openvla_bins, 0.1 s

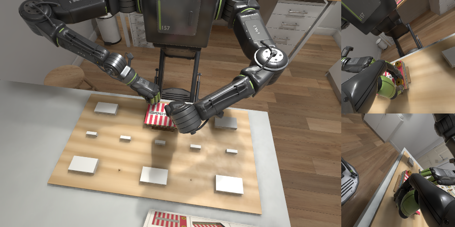R -80 -49 745, 5 66 75, 99 7 -13, 0, tips 21 44 80, 17 47 124, 6 43 74, -10 41 66, -22 39 60. L 34 29 669, -3 54 84, 16 83 -53, 15, tips 16 -32 124, 24 -60 125, 7 -63 125, -10 -43 56, -22 -42 50. Base. Camera 636, 2 -54 -84

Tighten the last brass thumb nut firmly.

128 128 128 128 128 128 0 128 128 128 128 128 128 128 128 128 128 128 128 128 128 128 128 128 127 128 128 128 1 128 128 128 128 128 128 128 128 128 128 128 128 128 128 128 128 128 128
